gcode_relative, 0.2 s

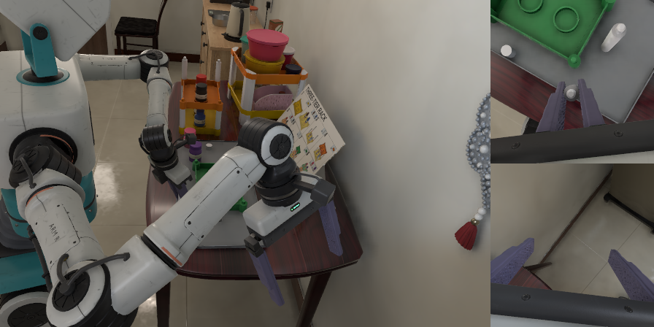R 427 -546 1110, 33 -26 -91, -94 -22 -27, 128. L 376 -31 859, 32 11 -94, 34 -94 0, 21. Base. Camera 94 -864 1626, 41 71 -58, 90 -42 12

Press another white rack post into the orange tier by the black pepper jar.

T2 G91 G1 X13.5 Y20.3 Z27.7 A0.0 B0.0 C0.0 S10.3
